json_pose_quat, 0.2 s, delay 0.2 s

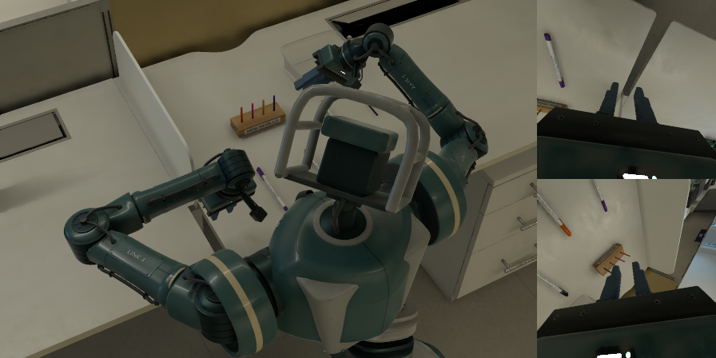R 502 -267 188, 43 61 -67, 13 69 71, 22. L 371 42 84, 32 1 -95, 1 100 1, 28. Base. Camera -601 581 1466, 54 -37 -76, -56 -83 0
{"right": {"position": [0.502, -0.267, 0.188], "rotation": [0.180, 0.143, 0.902, 0.366], "gripper": 0.022}, "left": {"position": [0.371, 0.042, 0.084], "rotation": [0.162, 0.006, 0.987, 0.004], "gripper": 0.028}, "base": [0.000, 0.000, 0.000]}

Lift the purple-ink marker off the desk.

{"left": {"position": [0.371, 0.042, 0.085]}, "base": [0.008, -0.061, -0.053]}
